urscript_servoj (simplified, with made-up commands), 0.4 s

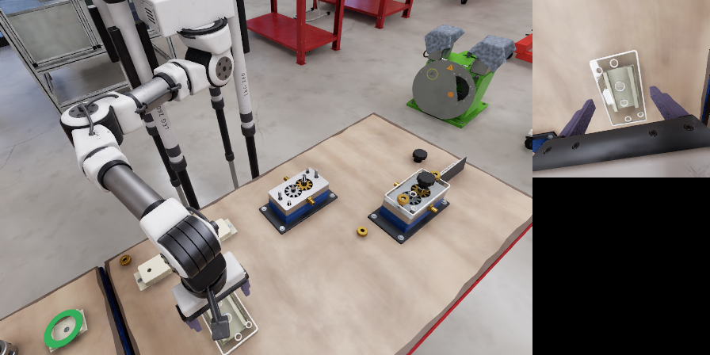R joints 72 94 -93 85 -85 88 12, 741 -281 51, -1 1 -100, 2 -100 -1, 96. Torso joints 635. Base. Camera 988 -297 615, -60 35 -72, 57 82 -7
servoj([1.2557, 1.6383, -1.6197, 1.4874, -1.4874, 1.5363, 0.2114])
rq_move(32)
set_torso([0.635])
set_base([0.000, 0.000, 0.0000])

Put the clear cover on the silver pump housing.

servoj([1.2581, 1.6205, -1.6369, 1.4932, -1.5068, 1.5161, 0.2163])
set_base([0.000, 0.000, 0.0001])
